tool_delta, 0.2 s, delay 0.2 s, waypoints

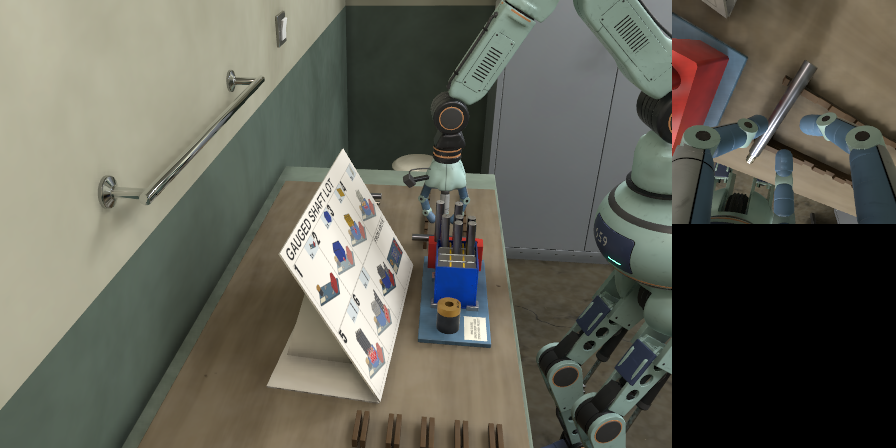R 223 673 1256, 0 100 0, 15 0 99, 35, tips 0 -25 147, 22 13 146, -22 13 147. Base. Camera 750, -1 47 88, 100 3 0

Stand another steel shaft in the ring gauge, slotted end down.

R499499528500500500501t500501500i499499500m500500500 B501500500
